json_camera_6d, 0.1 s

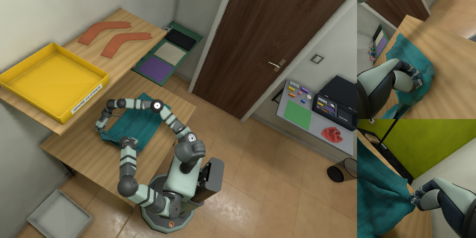R -516 82 1364, -31 68 66, -43 52 -74, 0, tips 11 35 103, 18 39 104, 2 42 107, -11 39 102. L -301 195 1343, -29 65 70, -38 60 -71, 0, tips 12 -36 102, 18 -48 104, 3 -49 105, -11 -45 102. Base. Camera 1429, 20 -51 -83
{"right": {"position": [-0.516, 0.082, 1.364], "rotation": [0.845, 0.518, -0.130, -0.432, 0.520, -0.737], "gripper": 0.000, "thumb": [0.011, 0.035, 0.103], "index": [0.018, 0.039, 0.104], "middle": [0.002, 0.042, 0.107], "ring": [-0.011, 0.039, 0.102]}, "left": {"position": [-0.301, 0.195, 1.343], "rotation": [0.879, 0.470, -0.076, -0.381, 0.598, -0.705], "gripper": 0.000, "thumb": [0.012, -0.036, 0.102], "index": [0.018, -0.048, 0.104], "middle": [0.003, -0.049, 0.105], "ring": [-0.011, -0.045, 0.102]}, "base": [0.000, 0.000, 0.000]}

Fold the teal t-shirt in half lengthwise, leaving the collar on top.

{"right": {"position": [-0.515, 0.082, 1.364], "rotation": [0.845, 0.518, -0.130, -0.432, 0.519, -0.738], "gripper": 0.000, "thumb": [0.018, 0.065, 0.085], "index": [0.015, 0.021, 0.094], "middle": [0.005, 0.028, 0.099], "ring": [-0.011, 0.039, 0.102]}, "left": {"position": [-0.300, 0.194, 1.343], "rotation": [0.879, 0.470, -0.076, -0.381, 0.597, -0.706], "gripper": 0.000, "thumb": [0.015, -0.047, 0.097], "index": [0.017, -0.040, 0.101], "middle": [0.004, -0.045, 0.103], "ring": [-0.011, -0.045, 0.102]}, "base": [-0.009, -0.038, 0.000]}
